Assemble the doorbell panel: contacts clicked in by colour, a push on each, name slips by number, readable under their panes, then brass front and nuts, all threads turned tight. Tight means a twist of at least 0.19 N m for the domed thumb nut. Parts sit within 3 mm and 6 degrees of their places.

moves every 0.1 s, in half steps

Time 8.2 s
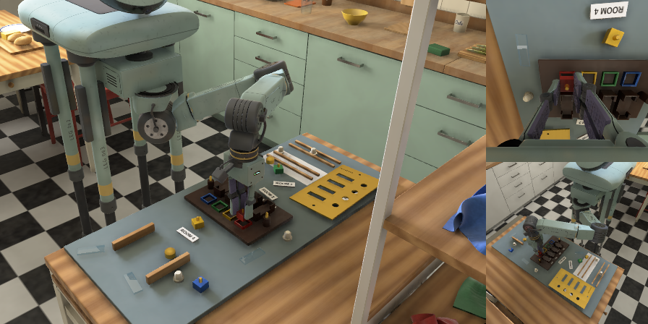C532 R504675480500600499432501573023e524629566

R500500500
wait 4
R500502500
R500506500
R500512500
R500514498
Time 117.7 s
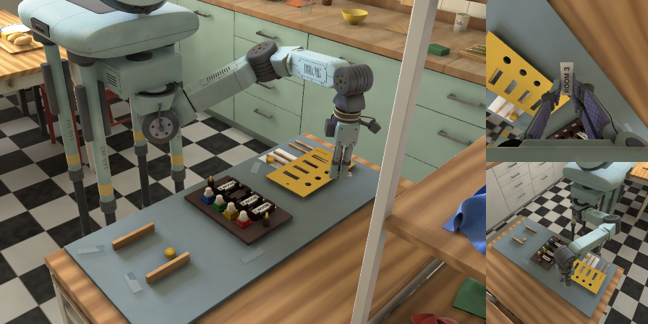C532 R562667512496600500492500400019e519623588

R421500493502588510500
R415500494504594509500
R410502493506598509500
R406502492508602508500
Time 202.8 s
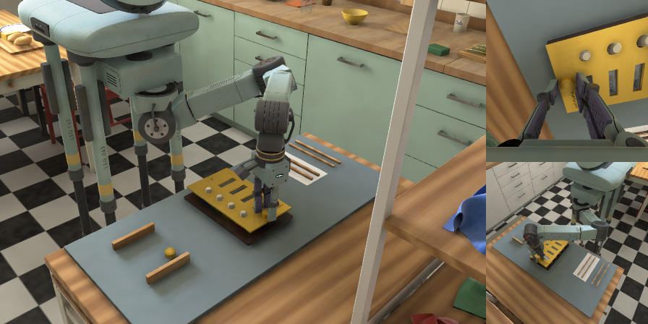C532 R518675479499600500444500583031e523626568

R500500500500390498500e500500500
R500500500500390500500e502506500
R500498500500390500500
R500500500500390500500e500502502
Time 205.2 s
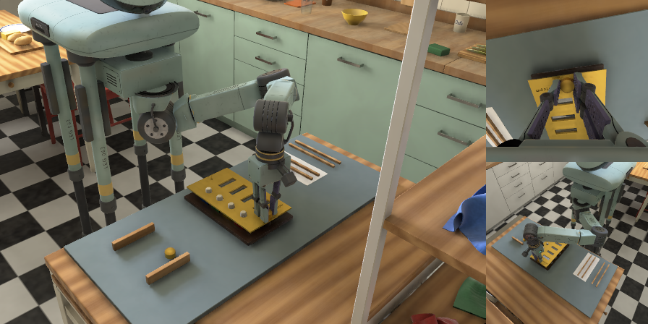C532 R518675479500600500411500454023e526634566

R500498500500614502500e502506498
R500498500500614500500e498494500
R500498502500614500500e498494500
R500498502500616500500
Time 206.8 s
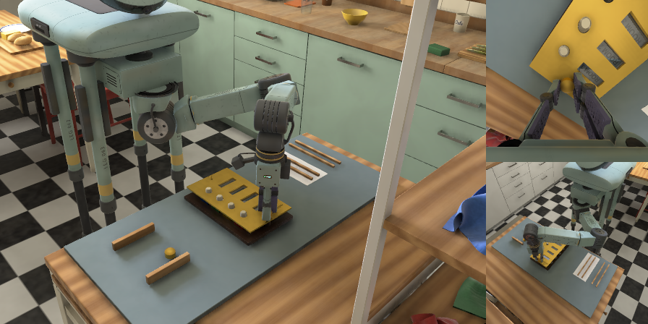C532 R518675479499600500515500599023e527637566

R502498500502516500500
R502498502500512498500e495482505
R502498502500510498500
R502498502500508500500
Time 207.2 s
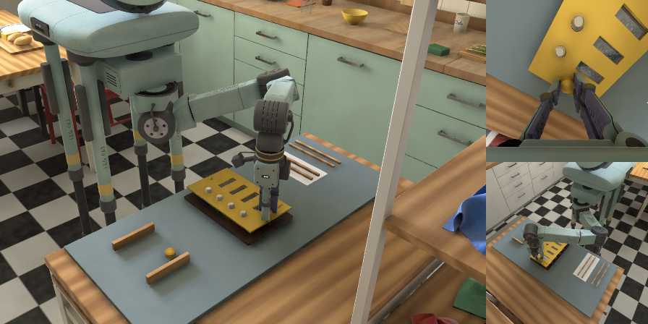C532 R518675479500600500523500597023e526634567

R502498500500508500500
R502498500500508500500
R502500500500508498500
R502500500500508498500
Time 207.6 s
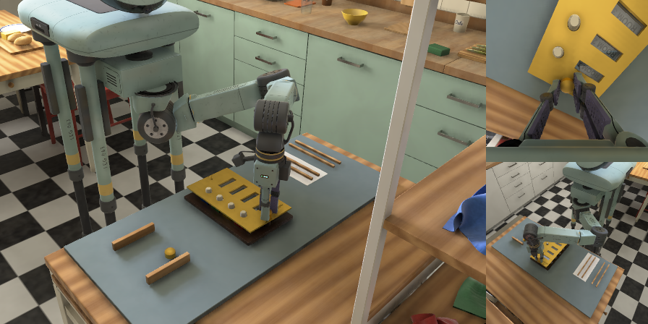C532 R518675479500600500529500596023e526634566

R502500500500508500500
R502500500500508500500
R502500500500508500500
R500500500500500500500
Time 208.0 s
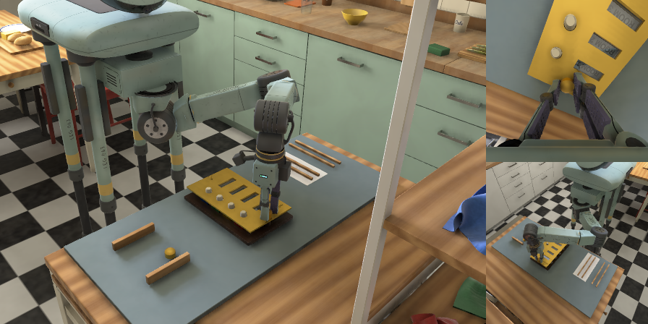C532 R518675479499600500533500594023e526635566

hold
hold
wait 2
R500500500500498500511
hold
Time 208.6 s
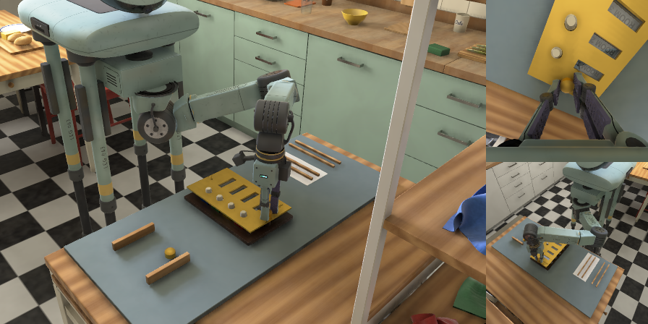C532 R518675479499600500532500595025e526635566

hold
hold
hold
hold
R500492500
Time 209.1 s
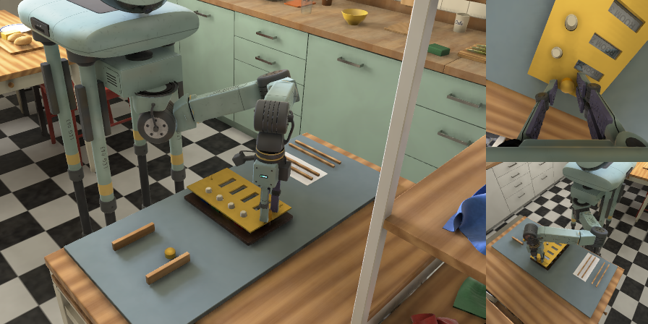C532 R518675479499600500532500595034e526635566

R500484500
R493472497500494500500
R486464493500486500507
R468462487500472500500
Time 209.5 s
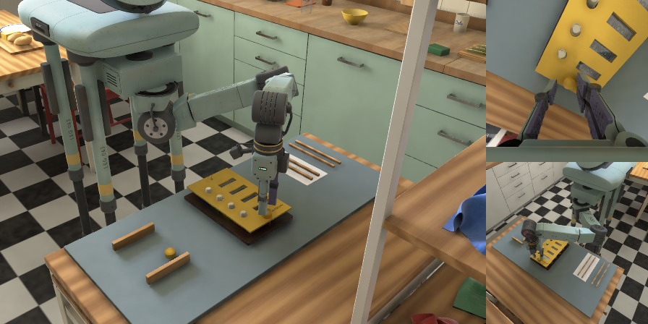C532 R515668478499600500525500597038e525631565

R448468479500454500500
R428480469500434500500
R414492464500422498500
R403498460500412498500
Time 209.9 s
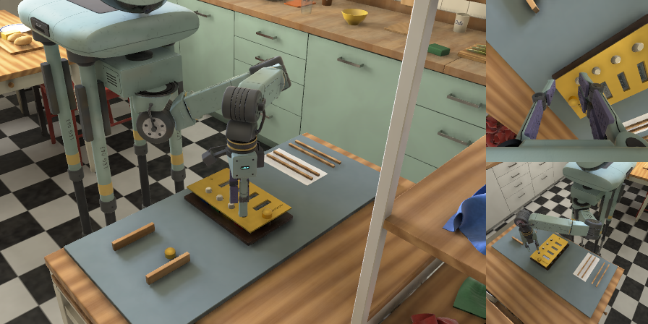C532 R499665471500600500475500597041e521623558

R396498457498404500500e473470444
R394500456498402500500e486504427
R396502455498404500500e487522415
R400506457498408500500e485526415
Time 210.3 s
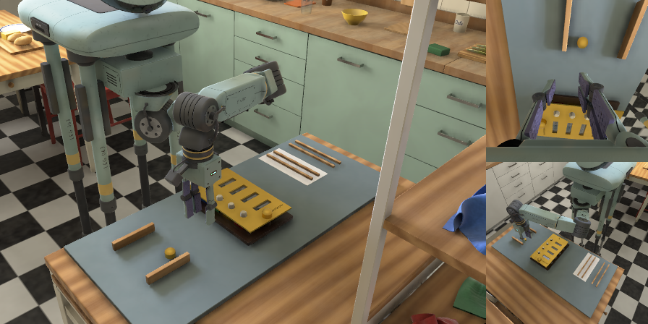C532 R477665462501600500418501557041e517621543

R410512463498416502500e476510429
R430522470498434502500e482514445
R448532479500450500500e488522456
R466538487500468500500e496520472
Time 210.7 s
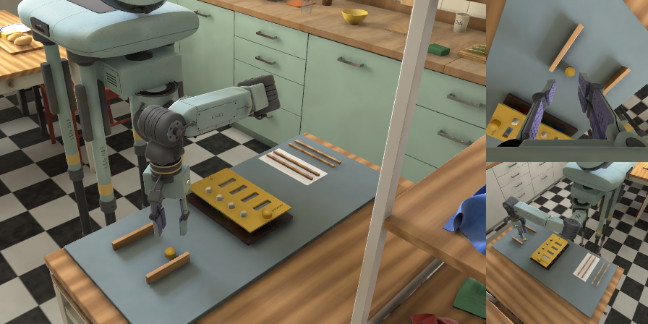C532 R463670456500600500401500516041e513624530

R484538493500484500500
R495530497498494500500
R500522500
R500510500
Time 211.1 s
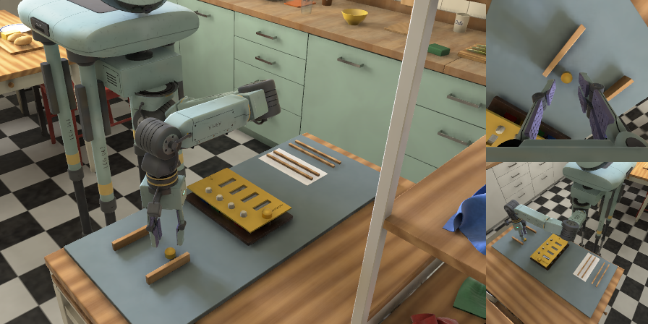C532 R462676455500600500401500512041e513626528

hold
R500500500
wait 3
R502508500500500500492
R502518502
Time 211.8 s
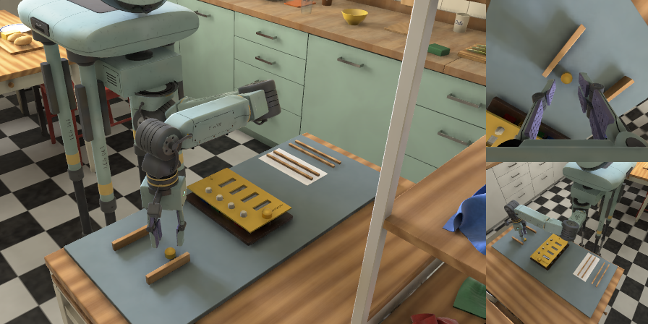C532 R462677455500600500401500512041e513627529

R502530502
R500536500
R500532500
R500522500
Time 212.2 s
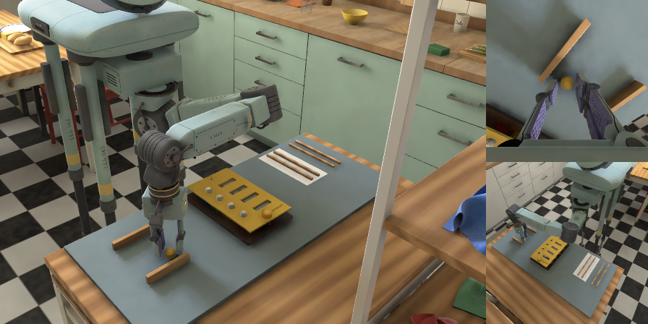C532 R462683455500600500401500512033e514630528

hold
R500504500
hold
R500500500500500500481
hold
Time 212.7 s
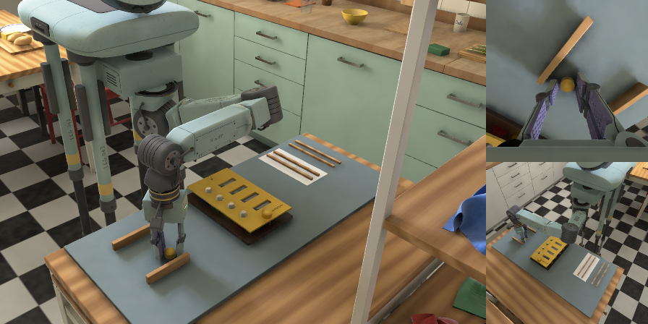C532 R462685455500600500401500512033e515630528

hold
hold
hold
hold
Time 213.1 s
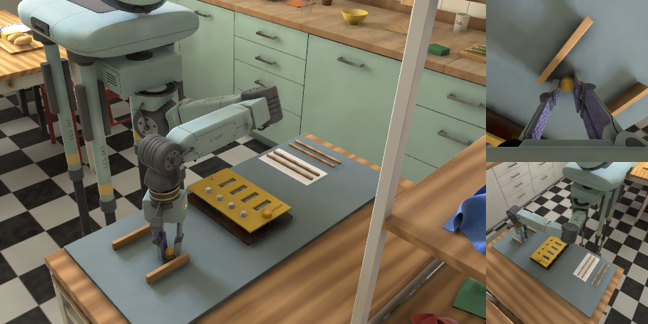C532 R462685455500600500401500512023e515630528

hold
hold
R500486500
R500470502
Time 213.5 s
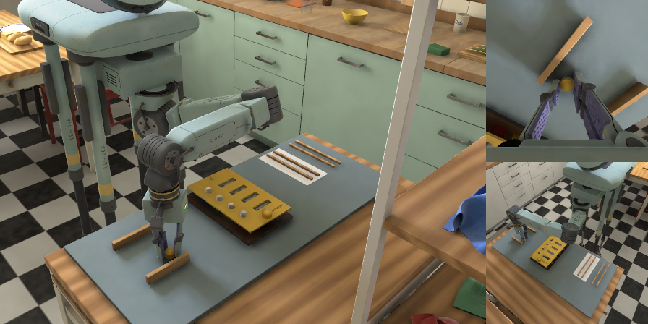C532 R462684455500600500401500512023e515630528

R501448504500496500500
R504434509500490500500
R507430521500478500500
R510440537502464500500e505480530
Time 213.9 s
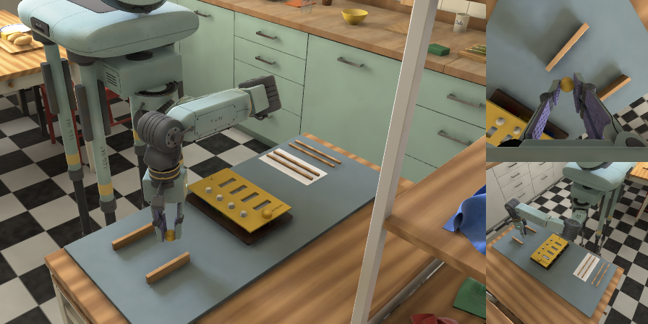C532 R463671458500600499400500503023e513624532

R516460552502446500500e517498539
R522480565500432500500e522492561
R527494576500420500500e523488577
R527498584500412502500e526500580
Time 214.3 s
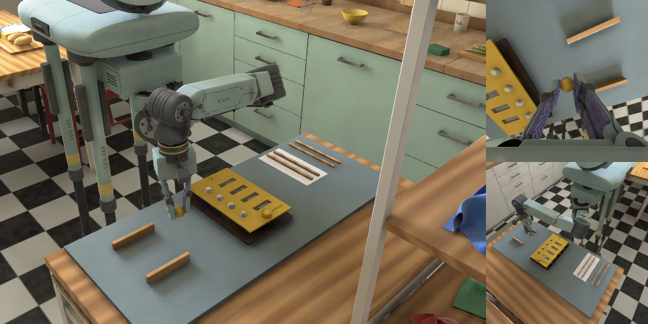C532 R467666471501600499410500457023e517622544

R529500592502404502500e522500591
R532502597502398502500e520506598
R530500598502398500500e510496608
R531500595502400500500e499488615
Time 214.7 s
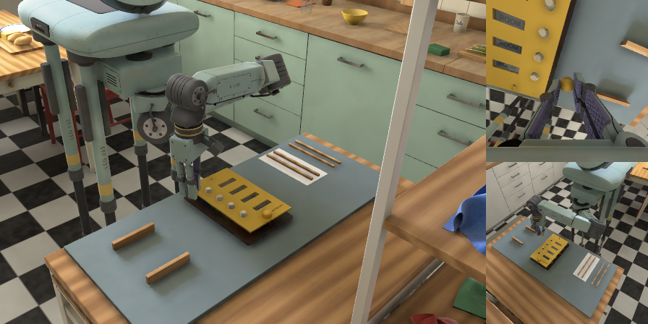C532 R473666491500600499461499408023e521622566

R529500592502404500500e499502607
R528502588502408502500e490504605
R525504576502418502500e479494601
R520506563502434500500e472488588
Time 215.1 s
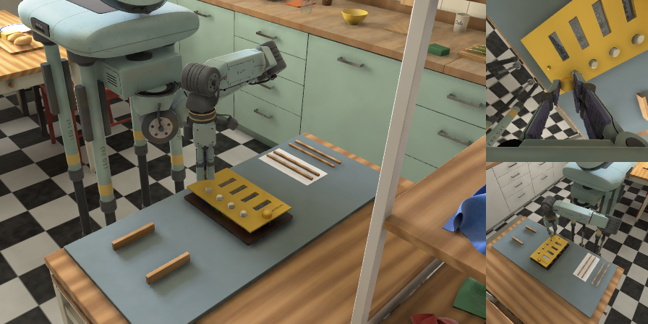C532 R479666509500600500526500404023e519621589

R515510550502448500500e474490569
R512514536500462502500e481498551
R507516521500478502500e490502531
R504516509500490500500e497504513
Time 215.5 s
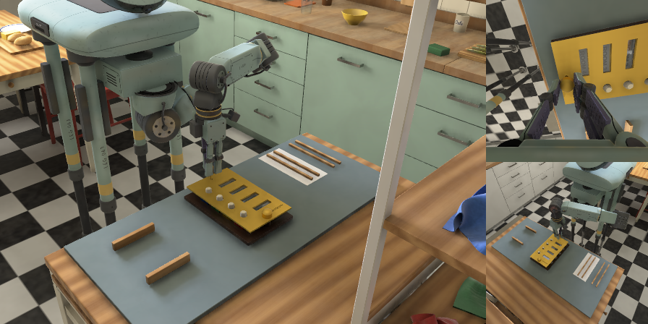C532 R482669518500600500554500416023e514621601

R502510502
R500508500
hold
hold
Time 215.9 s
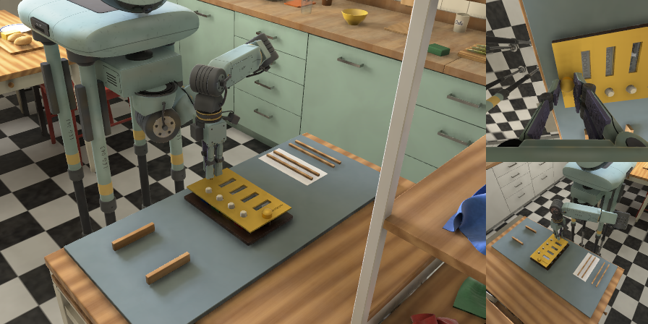C532 R482671518500600500555500416023e515621601

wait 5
R500502500
R500504500
R500506500
R500508500
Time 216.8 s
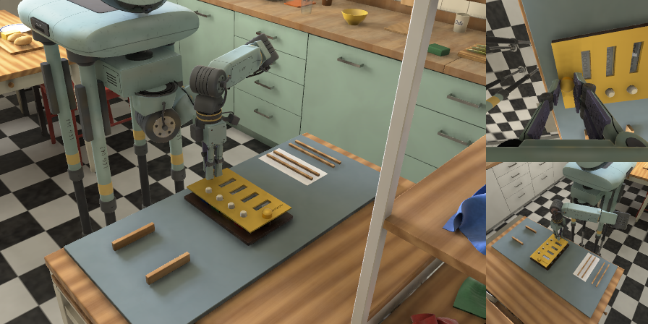C532 R482671518500600500555500416023e515621601

R500510500
R500510500
R500508500
hold
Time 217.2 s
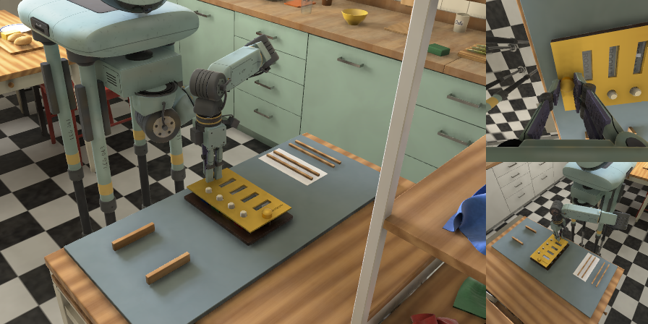C532 R482673518500600500555500416023e515622601

hold
R502504500502546500500
R502504500502592500500e539560471
R502504500500612500500
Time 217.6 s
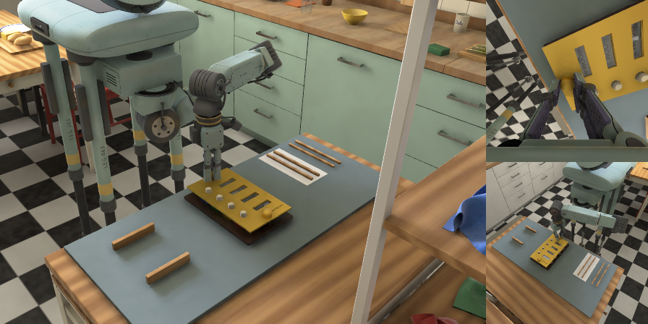C532 R482673518500600501525500403023e519628598

R502504500500612500500e524546480
R502504500502614500500e509514494
R502504500502614500500e502502498
R502504500502614500500e498496502
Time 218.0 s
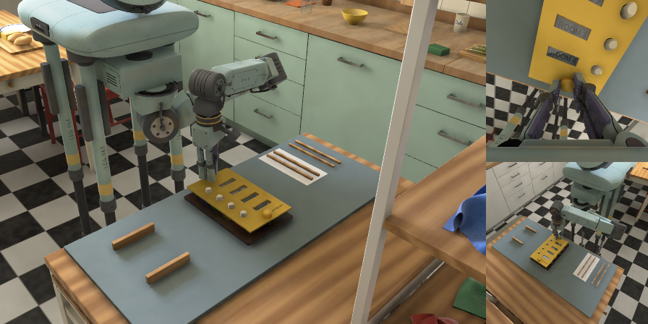C532 R482673518500600500445500416023e522633596

R502504500500612500500e500502500
R502504500500616500500e498500502
R502504500502614500500e500500500
R502504500502614500500e500500500
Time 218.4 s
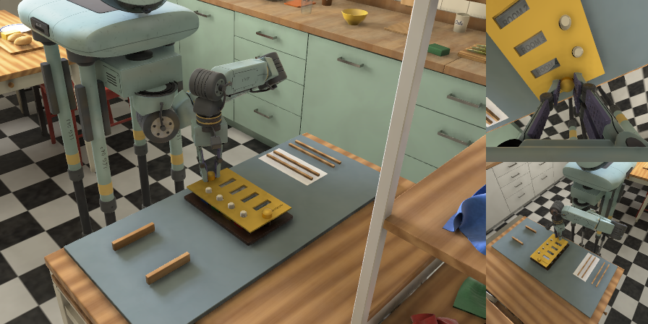C532 R482673518500600500401500483023e522633596

R500504500500612500500e502506500
R500504500500614500500e499498504
R500504500500614500500e500502500
R500504500500616500500e498500502
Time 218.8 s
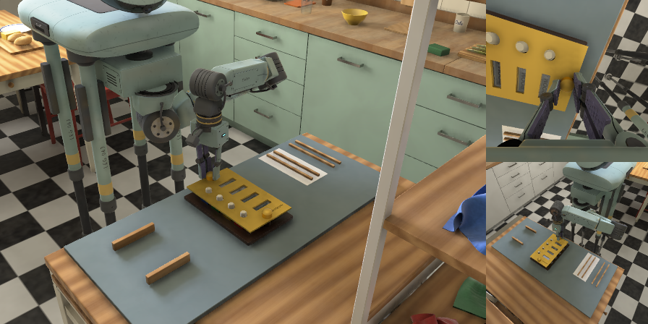C532 R482673518500600499421500561023e522634596

R500504500500614500500e500502500
R500504500500614500500e500500500
R500504500500614500500e502504500
R500504500500614500500e498498502
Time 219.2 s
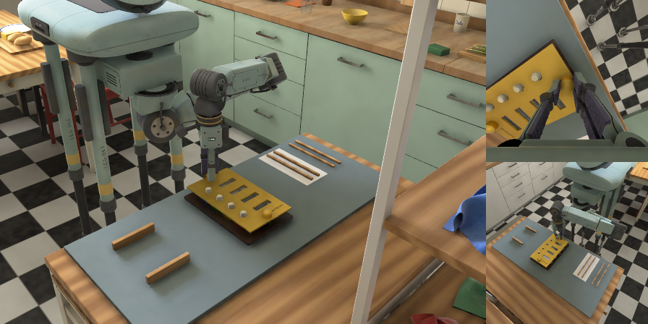C532 R482673518500600499492501600023e522634596

R500504500500614500500e500502500
R500504500500612500500e500502500
R500504500500614500500e500502500
R500504500500616500500e500500500
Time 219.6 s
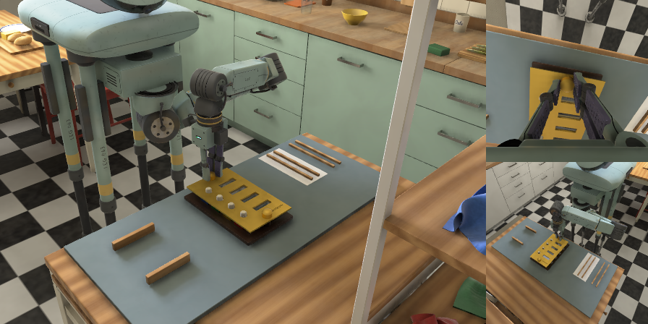C532 R482673518499600500568501574023e522634596

R500504500500616500500e502502498
R500504500500616500500e510520490
R500504500502606500500
R500502500502568500500e518534478
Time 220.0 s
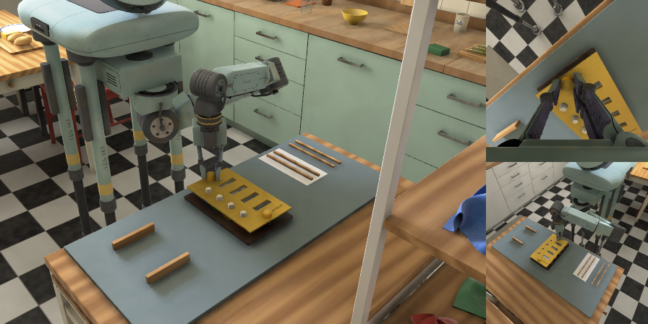C532 R482674518500600500600500501023e524638593

R500502500500526500500
hold
hold
R502504500500500500510
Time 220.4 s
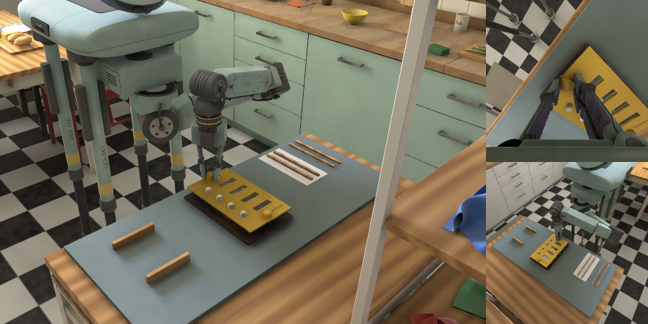C532 R482674518500600500599500489023e525639592

R502504500500500500508
hold
hold
R498498502500492500500
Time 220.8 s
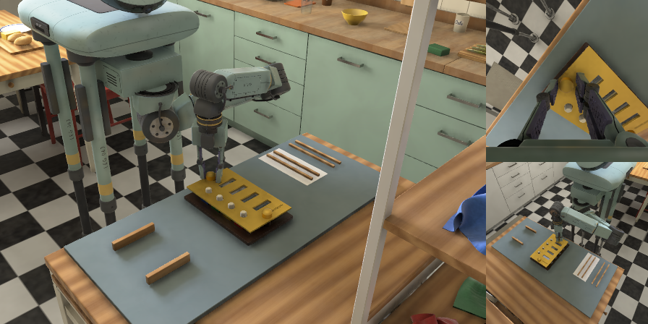C532 R482674518500600500599500489031e525640592

R498498500500454500500
R500500500500412500500e471442535
R500500500500390500500
R500500502498388500500
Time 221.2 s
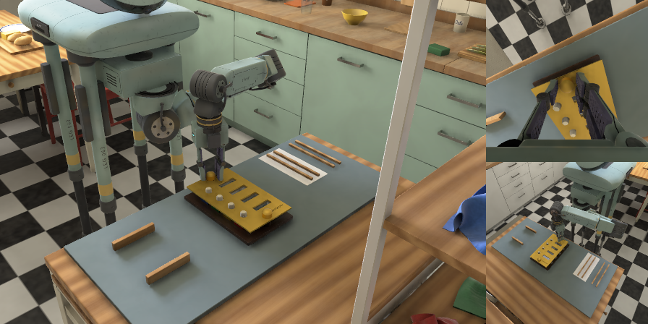C532 R482674518500600501591500541031e520630598

R502498500498386500500e471454527
R500498500498388500500e490486508
R500500500500388500500e504506499
R500502500500386500500e502506500
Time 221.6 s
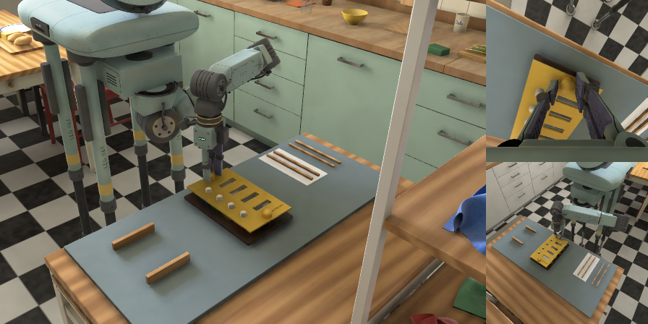C532 R482674518500600500529500596031e516625601

R500500500500388500500e502504500
R500500500500386500500e498496502
R500500500500388498500e500498500
R500500500500388498500e498496500
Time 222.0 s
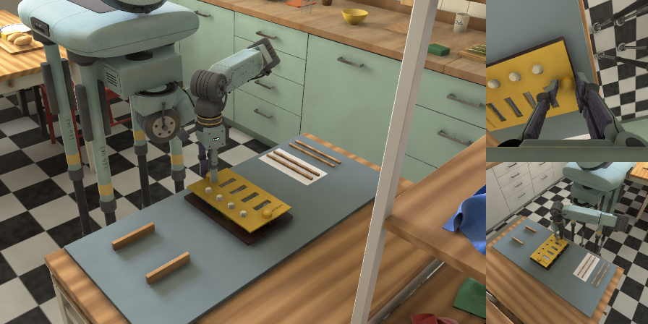C532 R482674518500600500450500586031e516624601

R500500500498386500500e498500498
R500498500498386500500e502504500
R500500500500386500500e502502498
R500500500500388500500e503502495
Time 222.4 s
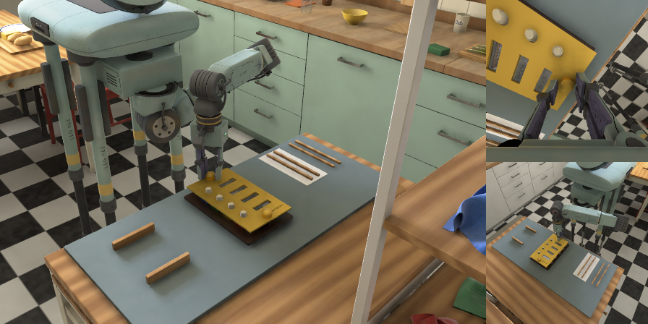C532 R482674518500600500402500520031e516624601

R500500500500386500500e498494498
R500500500500386500500e500498498
R500500500500386500500e498498498
R500500500500388498500e500498498
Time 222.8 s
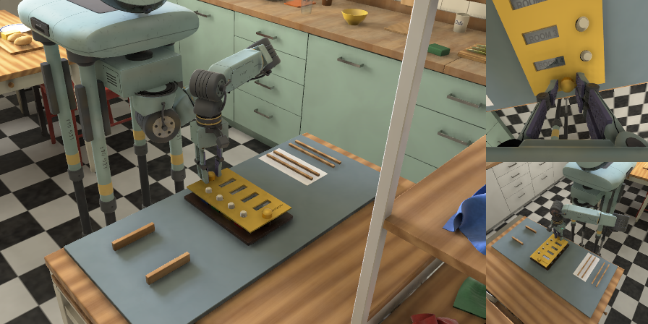C532 R482674518500600500419500441031e516624600

R500500500500386498500e502502498
R500500500500388500500e502500498
R500500500500388500500e502502498
R500500500500386500500e498496500
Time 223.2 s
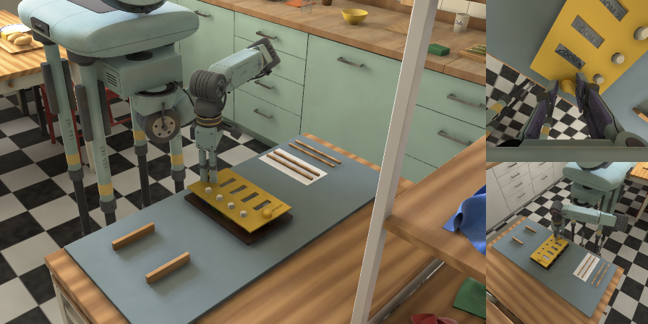C532 R482674518500600501480501402031e516624600

R500500500500388500500e493490506
R500498500500392500483e478470513
R500500500500432500500
hold
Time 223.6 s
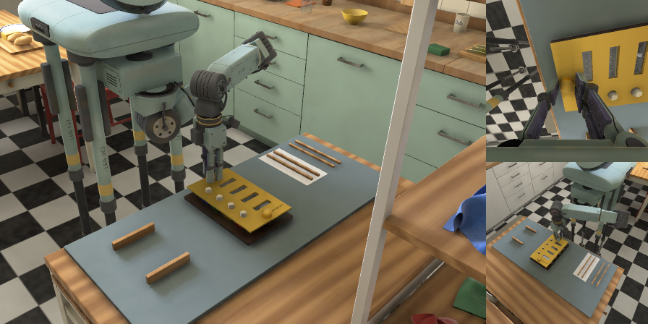C532 R482674518500600501557501418026e513619602

hold
hold
hold
hold
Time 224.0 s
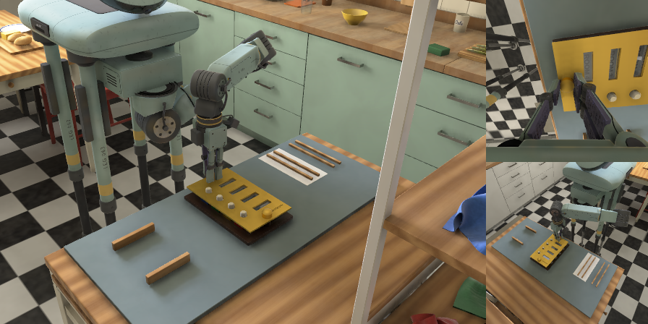C532 R482674518500600501558501418023e513619602

hold
R500500500500546500500
R500500500500592500500
R500500500500612500500e549576464
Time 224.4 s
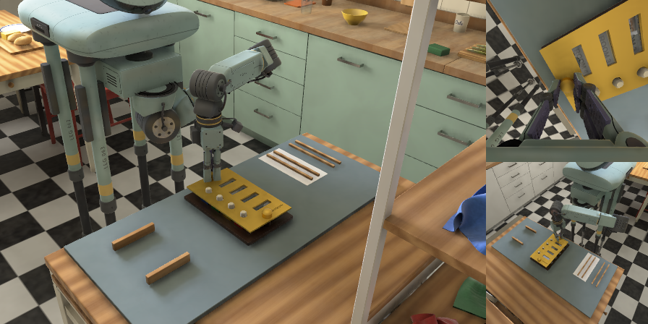C532 R482674518500600501519500402023e517625600

R500500500500610500500e540568467
R500500500500614500500e518534482
R500500500500614500500e503508495
R500500500502614500500e500498500
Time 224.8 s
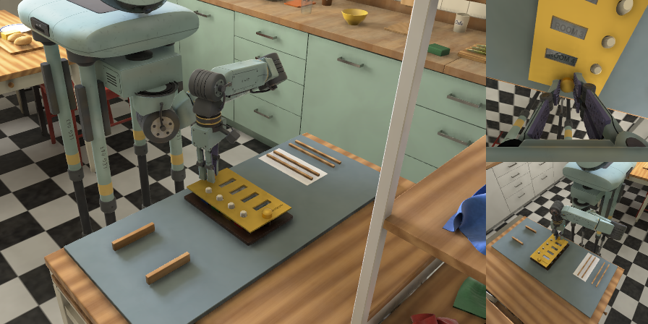C532 R482674518501600500439500420023e522634596

R500500500502614500500e497492503
R500500500502610500500e498494502
R500500502500610500500e502506498
R500500502500614500500e500504500
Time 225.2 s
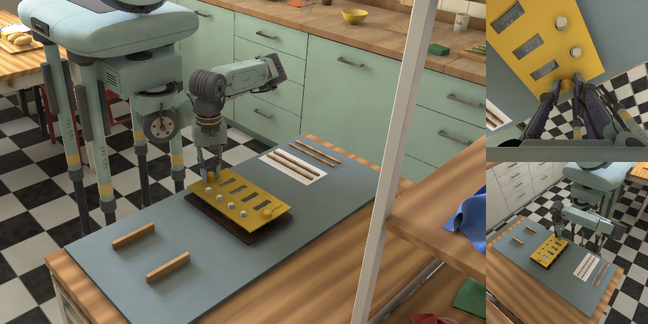C532 R482674518500600499401500490023e522634596

R500500502502614500500e500500500
R500500502502614500500e498496500
R500500502502614500500e497494505
R500500502500612500500e496496501
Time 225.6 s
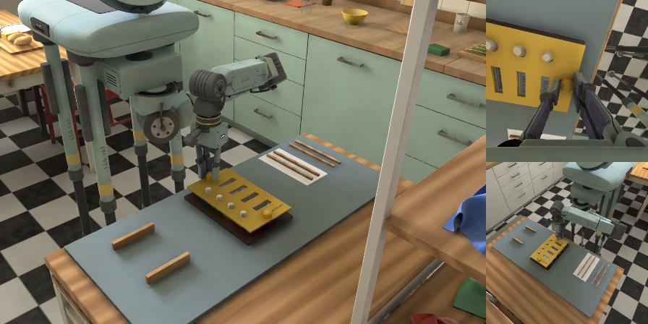C532 R482674518500600499426501567023e522634596

R502500502500614500500e501506496
R502500502502612500500e502502500
R502500502502610500500e500500500
R502500500500612500500e498498502
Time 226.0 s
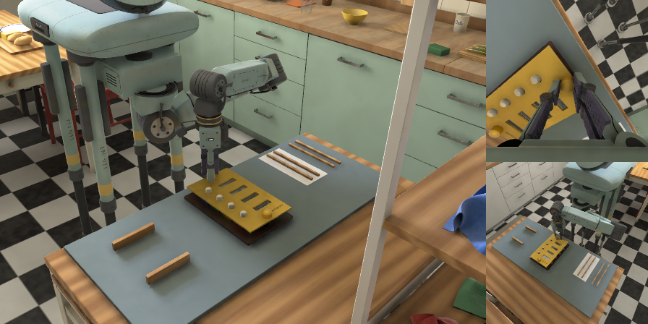C532 R482674518499600499499501600023e522634596

R502500500500612500500e497494503
R502500500500612500500e498494500
R502500500500612500500e503506497
R502500500500612500500e502502498
